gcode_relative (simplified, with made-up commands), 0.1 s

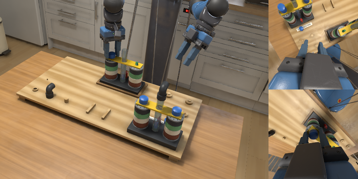R 420 -62 177, 0 0 -100, -77 64 0, 40. L 429 246 252, 41 -28 -87, -57 -82 0, 37. Base. Camera 1306 383 741, -75 -27 -60, -40 91 8

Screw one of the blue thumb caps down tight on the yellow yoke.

T1 G91 G1 X-0.6 Y0.1 Z0.4 A0.0 B0.0 C11.8 S39.5
